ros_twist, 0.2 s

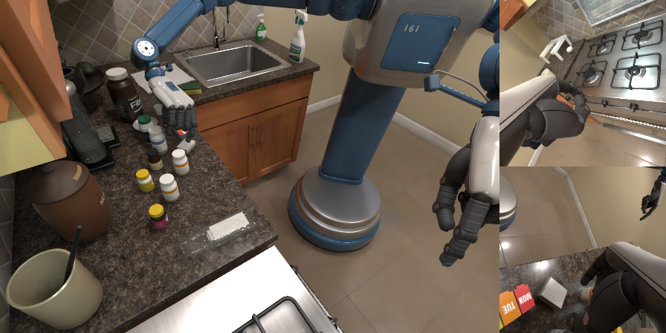R 531 -758 82, 33 -4 -94, 22 97 4, 39, tips 21 25 177, 21 107 178, 9 62 105, -14 57 94, -30 56 85. L 826 -50 240, 0 0 -100, -100 0 0, 0, tips 47 -111 134, 41 -156 172, 8 -57 91, -14 -53 83, -31 -53 77. Camera 1181 -356 642, -69 -15 -70, -23 97 2

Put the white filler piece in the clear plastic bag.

right_twist: {linear: {x: 0.004, y: -0.003, z: -0.047}, angular: {x: -0.05, y: -0.07, z: 0.28}}
right_gripper: {position: 0.038}
right_thumb: {thumb_x: 0.000, thumb_y: 0.000, thumb_z: 0.000}
right_index: {index_x: 0.000, index_y: 0.000, index_z: 0.000}
right_middle: {middle_x: 0.000, middle_y: 0.000, middle_z: 0.000}
right_ring: {ring_x: 0.000, ring_y: 0.000, ring_z: 0.000}
right_little: {little_x: 0.000, little_y: 0.000, little_z: 0.000}
left_twist: {linear: {x: 0.001, y: -0.001, z: -0.001}, angular: {x: 0.00, y: 0.00, z: 0.00}}
left_gripper: {position: 0.000}
left_thumb: {thumb_x: 0.000, thumb_y: 0.000, thumb_z: 0.000}
left_index: {index_x: 0.000, index_y: 0.000, index_z: 0.000}
left_middle: {middle_x: 0.000, middle_y: 0.000, middle_z: 0.000}
left_ring: {ring_x: 0.000, ring_y: 0.000, ring_z: 0.000}
left_little: {little_x: 0.000, little_y: 0.000, little_z: 0.000}
